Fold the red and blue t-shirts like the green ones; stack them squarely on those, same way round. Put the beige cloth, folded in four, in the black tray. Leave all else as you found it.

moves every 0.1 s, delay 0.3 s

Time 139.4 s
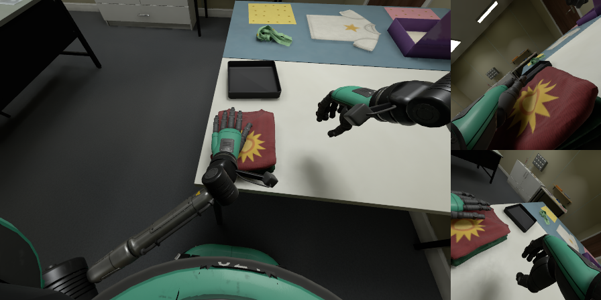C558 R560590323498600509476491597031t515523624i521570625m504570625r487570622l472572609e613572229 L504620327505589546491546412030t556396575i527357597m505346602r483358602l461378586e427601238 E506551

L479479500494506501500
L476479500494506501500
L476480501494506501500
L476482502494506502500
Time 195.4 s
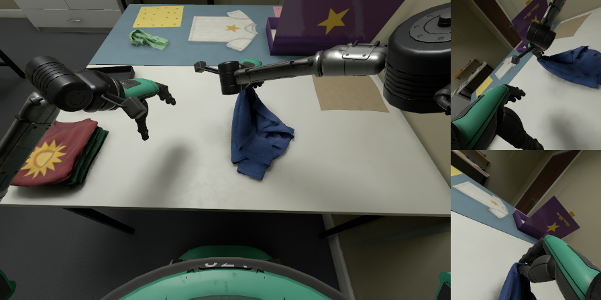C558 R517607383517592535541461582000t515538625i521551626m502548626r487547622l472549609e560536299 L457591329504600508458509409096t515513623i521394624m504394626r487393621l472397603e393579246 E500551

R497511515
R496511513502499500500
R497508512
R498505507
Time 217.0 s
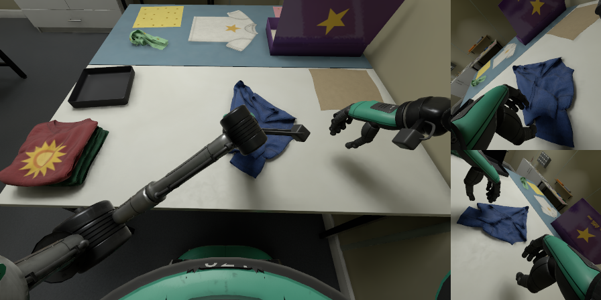C558 R574598320498600505451494587032t515523624i521570625m504570625r487570621l473572609e627535224 L512609322500600504494504400042t515481624i521425625m504425625r487424621l473422609e439594261 E500551

L511508499500498500500e508499502
L509506499
L505503499500499500500
hold
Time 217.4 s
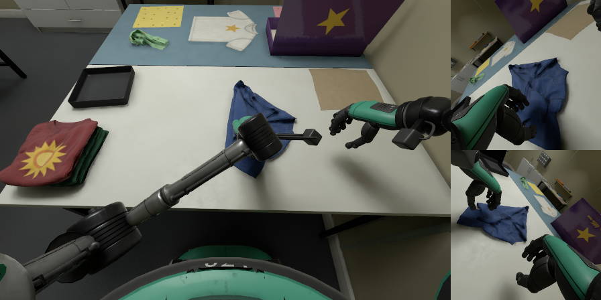C558 R574599320498600505451495587032t515523624i521570625m504570625r487570621l473572609e627535224 L518613321500600503498503400042t515481624i521425625m504425625r487424621l473422609e444595261 E500551

hold
hold
hold
L500502500
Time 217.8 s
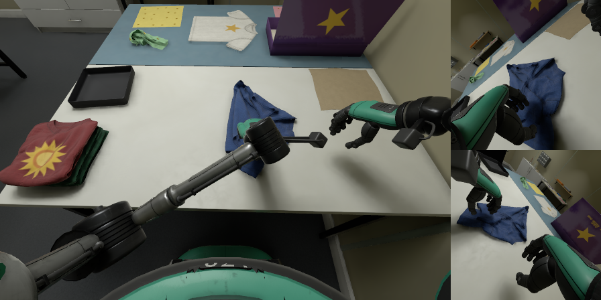C558 R574598320498600505451495587032t515523624i521570625m504570625r487570621l473572609e627535224 L520614321500600503499503400042t515481624i521425625m504425625r487424621l473422609e446594262 E500551

L500505500
L500508501
L501510501
L501511500
L501511500
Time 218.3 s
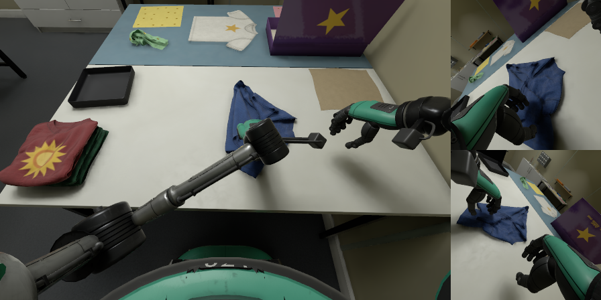C558 R574598320498600505451495587032t515523624i521570625m504570625r487570621l473572609e627535224 L520616321500600503500503400042t515481624i521425625m504425625r487424621l473422609e446594261 E500551

L501511500
L501510501
L500509501
L500507501
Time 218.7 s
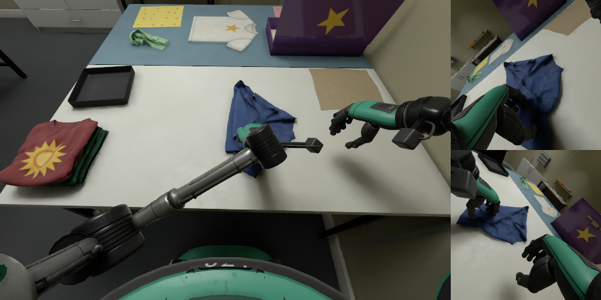C558 R574598320498600505451495587032t515523624i521570625m504570625r487570621l473572609e627535224 L521621321500600503499503400042t515481624i521425625m504425625r487424621l473422609e446595260 E500551

hold
hold
hold
L500500499t500496500i500504500m500505500r500505500l500504500
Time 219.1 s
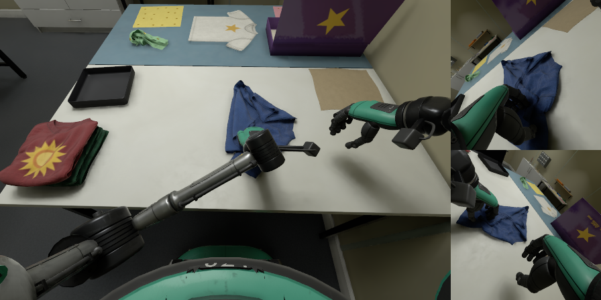C558 R574598320498600505451495587032t515523624i521570625m504570625r487570621l473572609e627535224 L521624322500600503499503400042t515481624i521425625m504425625r487424621l473422609e445596259 E500551

hold
L500500498t500496500i500505500m500505500r500505500l500504500
Lt500497500i500504500m500505500r500505500l500504500
L500500498t499497500i500504500m500505500r500505500l500505500
L500500498t499497500i500505500m500505500r500505500l500505500
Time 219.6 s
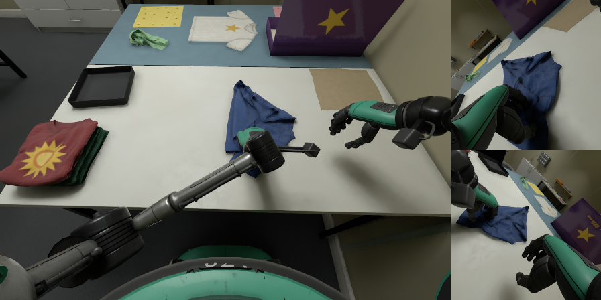C558 R574598320498600505451495587032t515523624i521570625m504570625r487570621l473572609e627535224 L521624321500600503499503400034t515478624i521429625m504430625r487429621l472426609e445596259 E500551

Lt500497500m500505500r500505500l500505500
L500499498t500496500i500505500m500505500r500505500l500505500
Li500505500m500505500r500505500l500505500
L500500498t500496500i500505500m500505500r500505500l500506500
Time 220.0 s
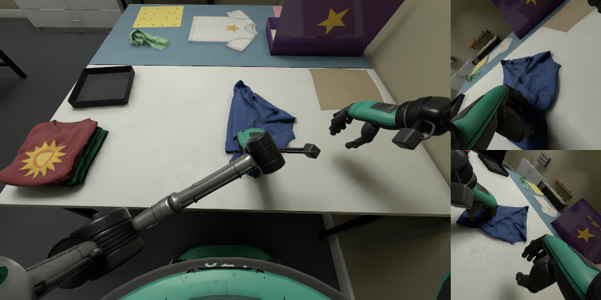C558 R574598320498600505451495587032t515523624i521570625m504570625r487570621l473572609e627535224 L521624321500600503499503400026t515475624i521433625m504435625r487434621l472431609e445596259 E500551

Lt500496500i500505500m500505500r500505500l500506500
L500500498t500496500i500505500m500505500r500505500l500506500
Lt500496500i500505500m500505500r500505500l500506500
Lt500496500i500506500m500505500r500505500l500506500
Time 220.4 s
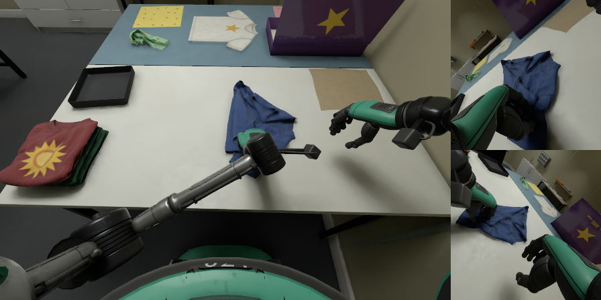C558 R574598320498600505451495587032t515523624i521570625m504570625r487570621l473572609e627535224 L521624320500600503499503400016t515471624i521439625m504441625r487440621l472438609e445596258 E500551

Lt500496500i500506500m500505500r500505500l501506500
Lt500495500i500507499m500505499r500505500l501506500
Lt500495500i500507499m500506500r500505500
Lt500495500i500506499r500504500
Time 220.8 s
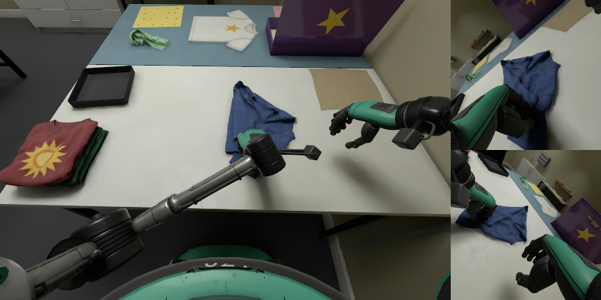C558 R574598320498600505451495587032t515523624i521570625m504570625r487570621l473572609e627535224 L521624320500600503499503400005t515466624i521445626m504448626r487447622l472447610e445596258 E500551

Lt500494500
Lt500492499
Lt500490497i499505498m500503498
Lt502478491i499512495m501506496
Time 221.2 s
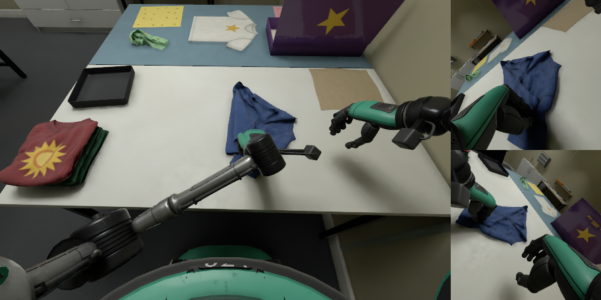C558 R574598320498600505451495587032t515523624i521570625m504570625r487570621l473572609e627535224 L521624320500600503499503400000t515464625i521449626m504452626r487452622l473451610e445596258 E500551

Lt503468485i498518492m501509495
Lt504465483i497519491m501509495
hold
hold
hold
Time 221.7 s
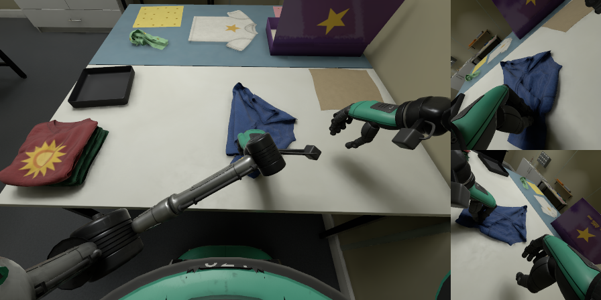C558 R574598320498600505451495587032t515523624i521570625m504570625r487570621l473572609e627535224 L521624320500600503499503400000t515463625i522451625m504453625r487453622l473451610e445596258 E500551

L499496500
L498491499
L497486499
L496484498
L494484498
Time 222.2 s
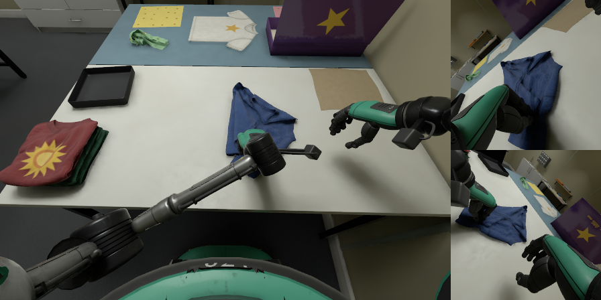C558 R574598320498600505451495587032t515523624i521570625m504570625r487570621l473572609e627535224 L521622320500600503499503400000t515462625i522450625m505453626r487453622l473451610e445596258 E500551

L493484498500501500500e495497505
L492484499500503500500
L492485499500504500500
L491488499500504500500
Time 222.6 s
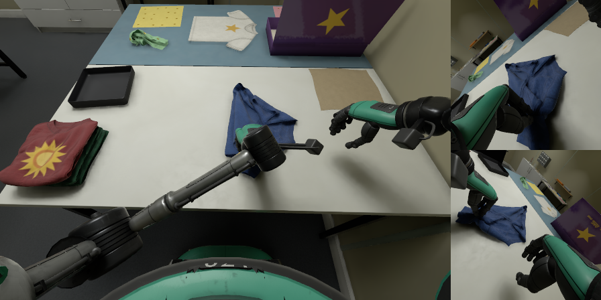C558 R574598320498600505451495587032t515523624i521570625m504570625r487570621l473572609e627535224 L519617319500600503499503400000t515462625i522450625m505453626r487453622l473451610e445596259 E500551

L492491499500504500500
hold
L499498500
hold
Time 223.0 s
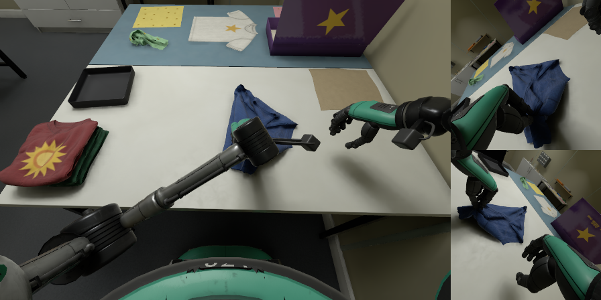C558 R574599320498600505451495587032t515523624i521570625m504570625r487570621l473572609e627535224 L516611319500600503494503400000t515462625i522450625m505453626r487453622l473451610e441595260 E500551

hold
hold
hold
hold
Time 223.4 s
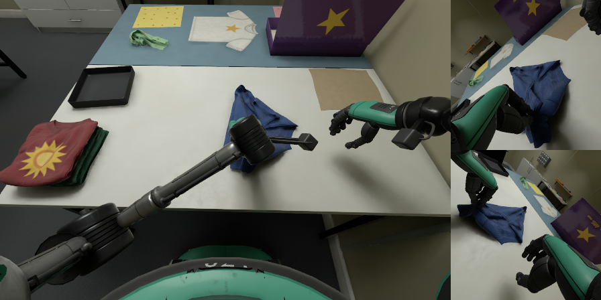C558 R574599320498600505451495587032t515523624i521570625m504570625r487570621l473572609e627535224 L515611319500600503493503400000t515462625i522450625m505453626r487453622l473451610e440595261 E500551

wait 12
R496500502500499500500 L500500500500502500500
R491500503 L500500500500505500500
R488500505499498500500 L499500500500507500500
R487501505 L499500500500508500500
R486502506500498500500 L500500500500509500500
R485503506500498500500 L500500500500509500500
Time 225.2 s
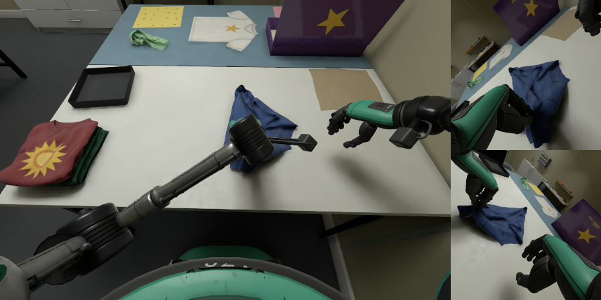C558 R572599321497600505450495586032t515523624i521570625m504570625r487570621l473572609e627534226 L515611319500600503490503401000t515462625i522450625m505453626r487453622l473451610e439595261 E500551

R484503507500497500500 L500500500500510500500
R483504507 L500501501500511500500
R483506508500498500500 L500501501500511500500
R483506508500497500500 L500501501500511499500
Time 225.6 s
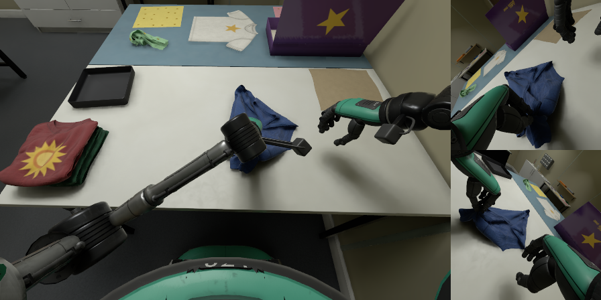C558 R567599323498600504448495585032t515523624i521570625m504570625r487570621l473572609e627532232 L515611319500600503478503402000t515462625i522450625m505453626r487453622l473451610e436594261 E500551

R483507508500497500500 L500500500500511499500
R483508507500497500500 L500500500500510500500
R483509508500497499500 L500500500500509500500
R484510507499497499500e494501520 L501500500500508500500
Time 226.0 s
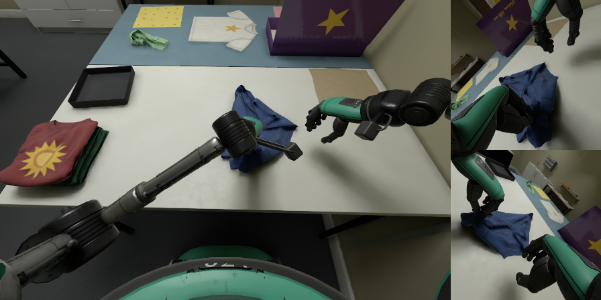C558 R560602326497600503445496583032t515523624i521570625m504570625r487570621l473572609e625530241 L515611319501600503463503407000t515462625i522450625m505453626r487453622l473451610e433594262 E500551

R484510507500497500500 L500500500500507500500
R485511507500497500500 L500500500500506500500
R485511508
R485512508500498500500 L500500500
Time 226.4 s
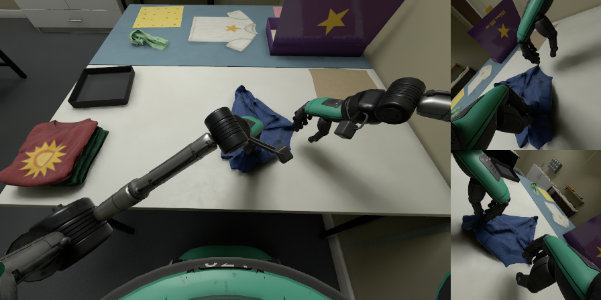C558 R553605329498600503441497581032t515523624i521570625m504570625r487571621l473572609e623529250 L516612319501600503451503413000t515462625i522450625m505453626r487453622l473451610e430593262 E500551

R486513507500498500500
R487514506500498500500
R491515505500498500500
R493516503
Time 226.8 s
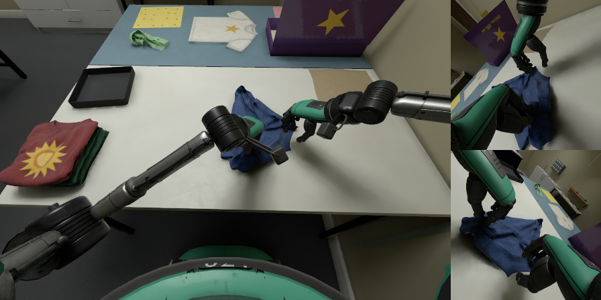C558 R546611333498600502438497578032t515523624i521570625m504570625r487571621l473572609e619531260 L515612319501600502447503415000t515462625i522450625m505453626r487453622l473451610e429592263 E500551

R497515501
R499514500
R501514500
R500513499e497503505
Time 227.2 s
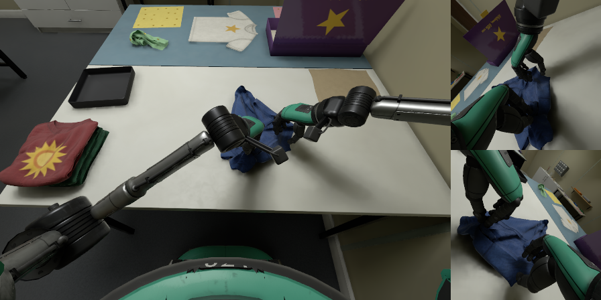C558 R543617334498600502436498577032t515523624i521570625m504570625r487570621l473572609e616532264 L515612319501600502447503415000t515462625i522450625m505453626r487453622l473451610e429592263 E500551

R500512499
R500510500
hold
hold
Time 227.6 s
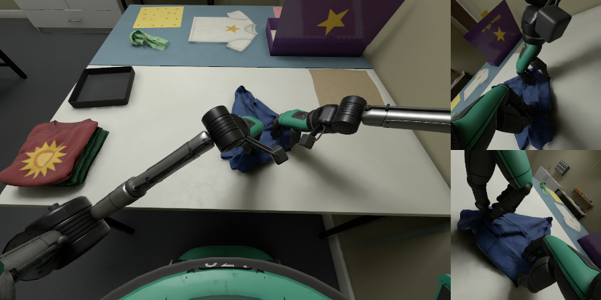C558 R542622334498600502436497577032t515523624i521570625m504570625r487570621l473572609e615534266 L515612319501600502447503415000t515462625i522450625m505453626r487453622l473451610e429592263 E500551

Rr500498500l500498500
Rt500505500i500498500m500498500r500495500l500495500
Rt500508499i500496500
Rr500496500l500496500 L499500500t503473489i497515493m500507496
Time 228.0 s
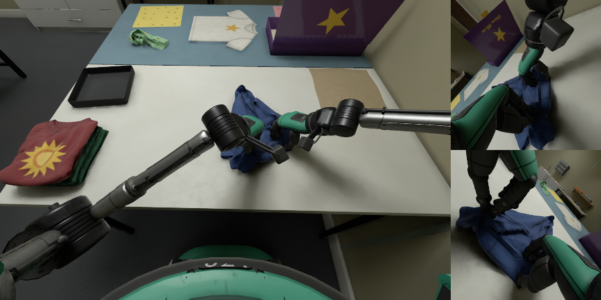C558 R542624335498600502436497577032t515524624i521570625m504570625r487570621l473572609e615534267 L516611319502600503447503415000t515462625i522450625m505453626r487453622l473451610e429592263 E500551

Rt500504499m500498499r500497500l500497500 L498499500500501500500t502478492i498512495m500506497
R500502500t500501500m500498500r500497500l500497500 L496498500t501482494i497510496m499505498
Rt500499501 L495498500t501485495i497509497m499504498
Rt500498501 L494498499t501487496i497508497
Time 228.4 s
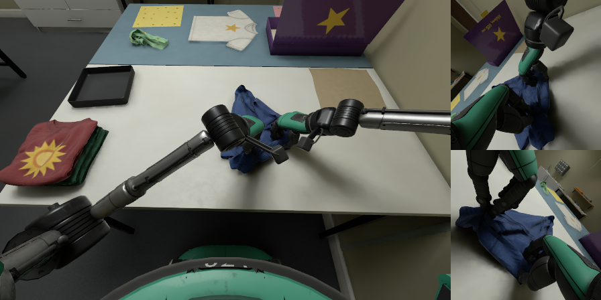C558 R542624334498600502436497577022t515530623i521567625m504568625r487565621l473567609e615535267 L515611319501600502447503415000t516462625i524450626m505453626r487453622l473451610e428592263 E500551

Rm500499500r500498500l500498500 L494498499t501488496i499508497m501503498
L493498500t501489497
L493498500500501500500t501490497i499507498m501502499e492496500
L493498499e491496500
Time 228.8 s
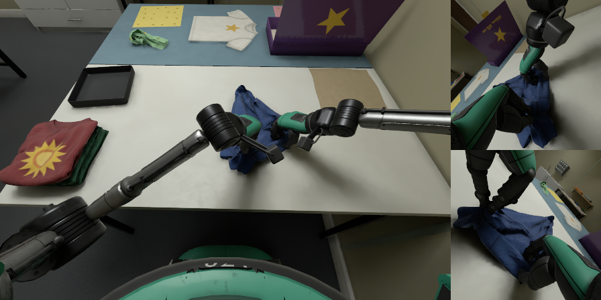C558 R542624335498600502436497577021t515530624i521566625m504566625r487563621l472565609e615535267 L513611319502600503446503416000t515462625i521450626m503453626r487453622l473451610e427592263 E500551

L492497500t501491498
L492498499i499507498
L492497500500501500500
Rt500498500 L492497499t500492497
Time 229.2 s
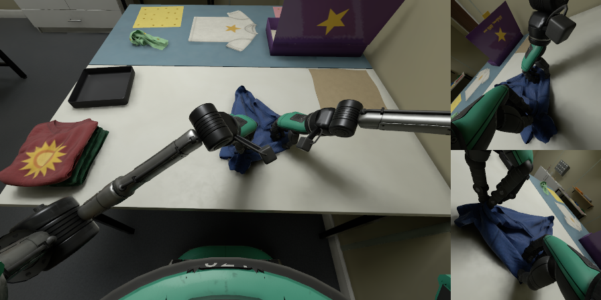C558 R542624335498600502436497577021t515530624i521566625m504566625r487561621l472563609e614535267 L510610319502600503446503416000t515462625i521449626m504453626r487453622l473451610e423591262 E500551

L492497500
L492498499
R501502499t500498501 L493498500500501500500
L494498500
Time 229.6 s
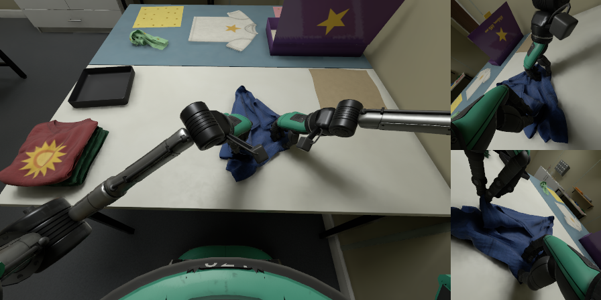C558 R542624335498600502436497577021t515530623i521566625m504566625r487561621l472563609e614535267 L507609319502600503445503417000t515463625i521450625m504453626r487453622l473451610e420590261 E500551

L494498500
L494498499
L495499499
L497499500
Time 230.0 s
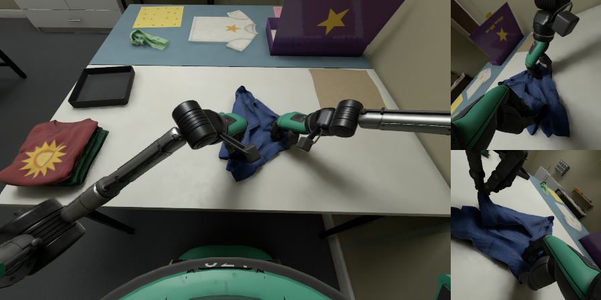C558 R542624335498600502436497577021t515530624i521566625m504566625r487561621l472563609e615535267 L504608319502600503444503417000t515464625i521451625m504453626r487453622l473451610e418590261 E500551

hold
hold
hold
hold
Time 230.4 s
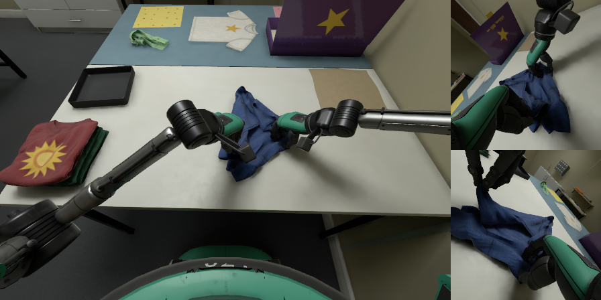C558 R542624335498600502436497577021t515530624i521566625m504566625r487561621l472563609e615535267 L503608318502600503444503417000t515464625i521451625m504453626r487453622l473451610e417590260 E500551

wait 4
L497497500500501500500t501488497i499506498
L493494501t502479492i499511495m500505497
L489492501499501501500t503469486i498517492m501508495
Rm500499500 L488491501t504465484i497520491m501509495
L488490502
Rr500499500l500499500 L487490503t503466484
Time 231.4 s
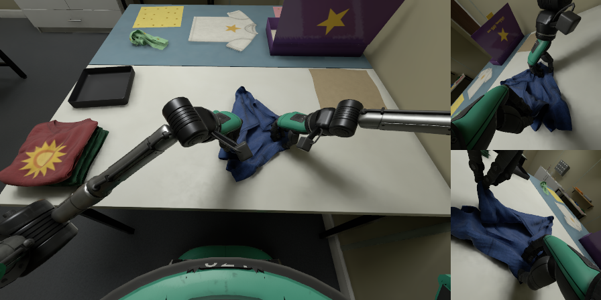C558 R542624335498600502436497577021t515530624i521566625m504566625r487561621l472563609e614535267 L501607319502600503443503418000t515462625i522450626m504453626r487453622l473451610e416589260 E500551

L485491503499501501500i496519491
L484492503
L483492503499501500500
L482493503499501500500
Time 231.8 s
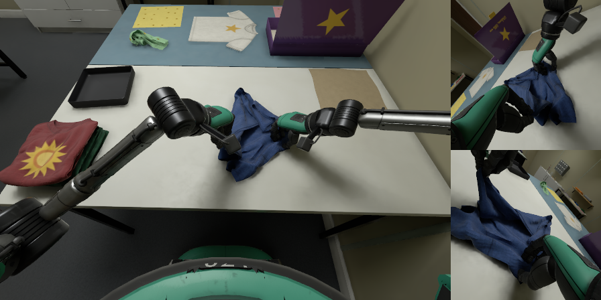C558 R542624335498600502436497577020t515530624i521566625m504565625r487561621l472563609e615535267 L495603319501600502443502418000t516462625i523451625m508452626r487453622l473451610e413587261 E500551

L481495503
L480497504499501501500
L479498505499501501500
L479500505498501501500
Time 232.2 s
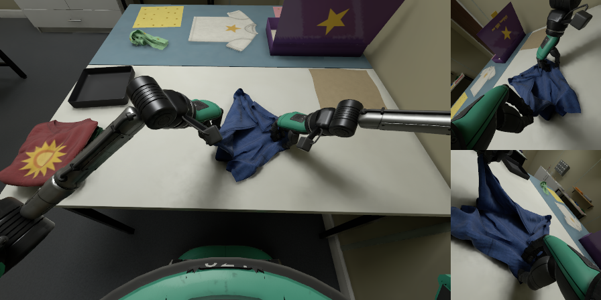C558 R542624335498600502436497577020t515530624i521566625m504565625r487560621l472562609e615535267 L488600321500600501442501419000t516462625i522450625m508452626r487453622l473451610e408585260 E500551

L478502505498501501500
L477503506498502502500
L477504507
L477504507498501502500
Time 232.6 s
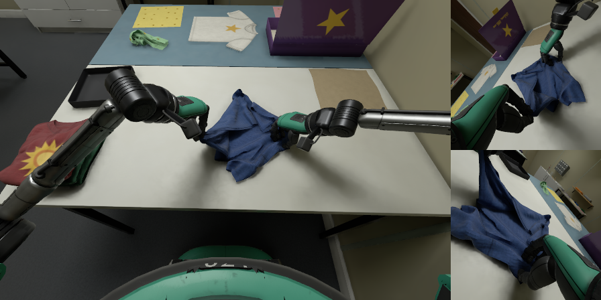C558 R542624335498600502436497577020t515530624i521566625m504565625r487560621l472562609e615535267 L480599322499600499441499420000t516462625i522450625m508452626r487453622l473451610e402582258 E500551

L478505506498501502500
L479505506498501501500
L480507506498501501500
L481507506
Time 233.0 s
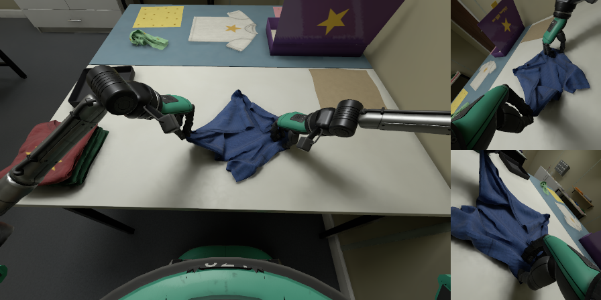C558 R542624335498600502436497577020t515530624i521566625m504565625r487560621l472562609e615535267 L469601325497600496439495421000t516462625i522450625m508452626r487453622l473451610e396578255 E500551

L483508505499500501500
L483509505499500501500
L484510504
L486511504499500501500
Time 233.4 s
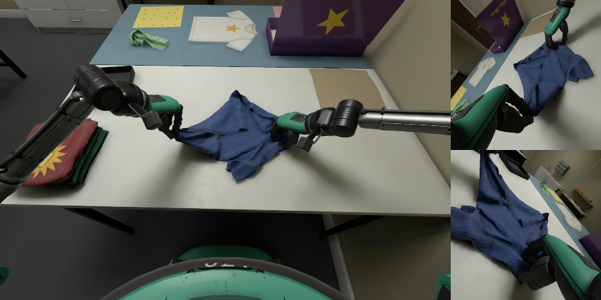C558 R542624335498600502436497577020t515530624i521566625m504565625r487560621l472562609e615535267 L462604327496600494438493422000t516462625i522450625m508452626r487453622l473451610e393577253 E500551

L487511504
L488511504
L489511503500500501500
L490511503
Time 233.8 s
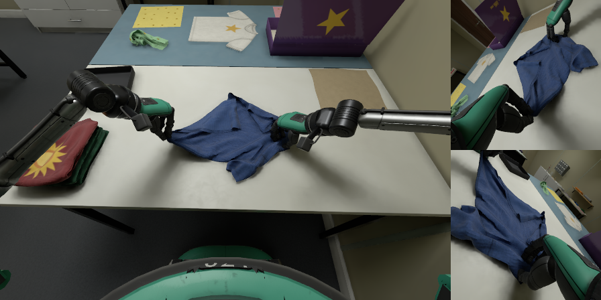C558 R542624335498600502436497577020t515530624i521566625m504565625r487560621l472562609e615535267 L455609329494600493438491422000t516462625i522450625m508452626r487453622l473451610e390575250 E500551

L492509503
L493508502499500500500
L496505501
hold
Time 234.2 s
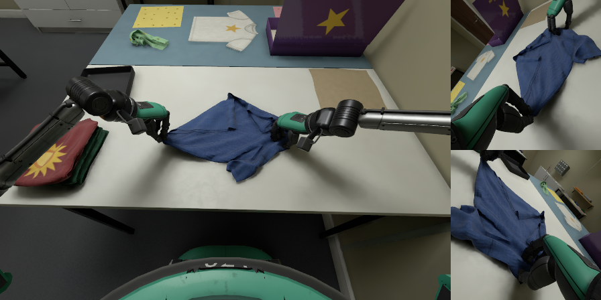C558 R542624335498600502436497577020t515530624i521566625m504565625r487560621l472562609e615535267 L452613330494600493438490422000t516462625i522450625m508452626r487453622l473451610e389575249 E500551

hold
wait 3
R501496499
R500489498500501500500m500501500r500502500l500502500
R499483498501503500500t500496500i500502500m500503500r500506500l500506500
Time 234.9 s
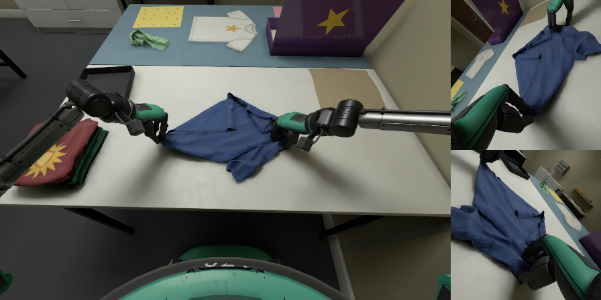C558 R542624335498600502436497577020t515530624i521566625m504565625r487560621l472562609e615535267 L450614330494599492438490422000t516462625i522450625m508452626r487453622l473451610e389575248 E500551

R498481497500503500500t500495500i500504500m500505500r500510500l500508500
R496482496500504500500l500509500
R494485495500505500500t500497500
R493488494500507500500
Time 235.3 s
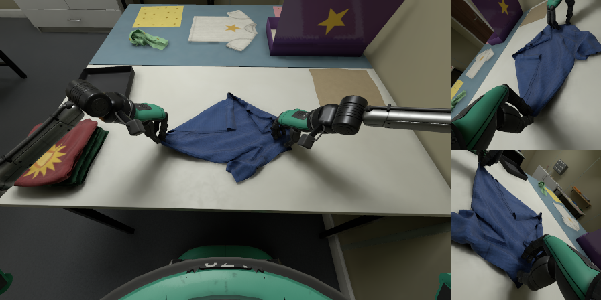C558 R542620334498600503438497579025t515527624i521567625m504567625r487564621l472566610e616534265 L450614330494599492438490422000t516462625i522450625m508452626r487453622l473451610e389575248 E500551

R490489492500509500500
R486489489500510500500
R483490488500510500500
R480491486500511500500
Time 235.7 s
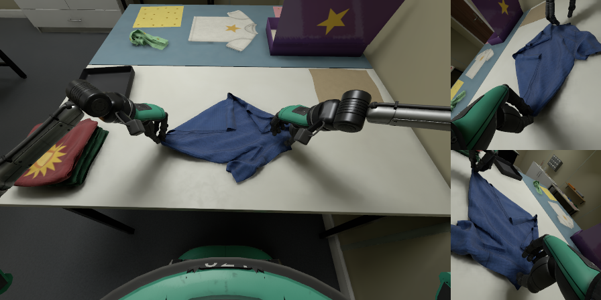C558 R540614332498600502445497583032t515523624i521570625m504570625r487570621l472573609e617533263 L450614330494599492438490422000t516462625i522450625m508452626r487453622l473451610e389575248 E500551

R478492485500511500500
R478493484500511500500
R478494485500512500500e488503517
R480497485500512500500e485503519
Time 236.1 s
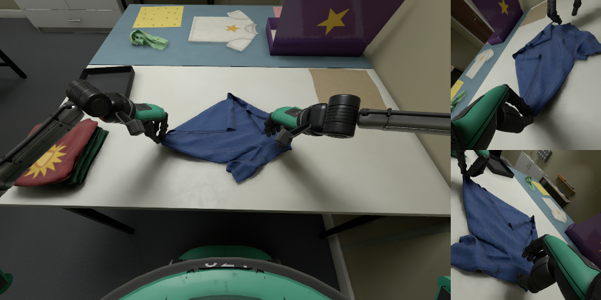C558 R533610327499600503458497591032t515523624i521570625m504570625r487570621l472573609e616534265 L450614330494599492438490422000t516462625i522450625m508452626r487453622l473451610e389575248 E500551

R481498486500512500500
R484501487500511500500
R485501488500511500500
R486503488500511500500
